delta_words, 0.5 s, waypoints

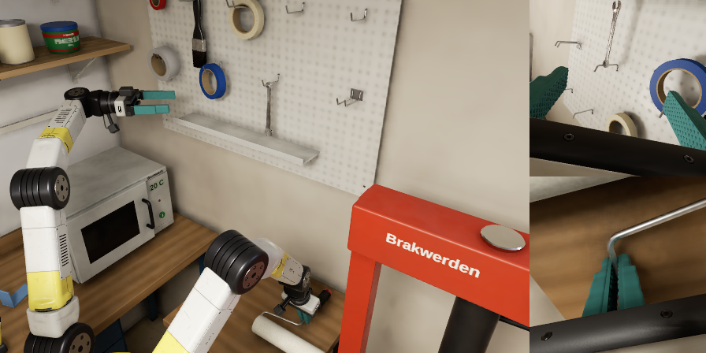R 131 1075 930, 19 95 25, -80 0 59, 5. L -291 436 1191, 100 0 4, -4 0 100, 110. Camera 1100, 0 51 86, 100 0 0

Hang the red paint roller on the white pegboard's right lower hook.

R left 4 up 182 near 3 tipaway 1 ccw 1 close 5 L right 0
